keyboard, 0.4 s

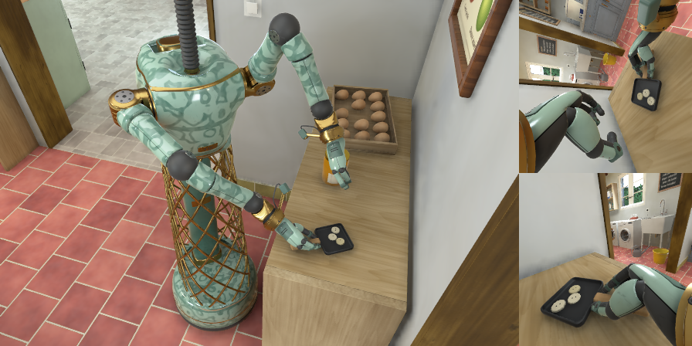R 152 827 630, 77 60 21, 26 0 -96, 8, tips 14 25 105, 13 54 105, 5 38 52. L 231 689 722, 50 87 -3, 5 0 100, 21, tips 13 -16 90, 14 -63 91, 5 -37 62. Camera 841, 0 68 74, 100 0 0

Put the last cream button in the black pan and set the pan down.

R> r10 z18 thumb 0 -13 0 index 0 11 0 middle 0 -1 5
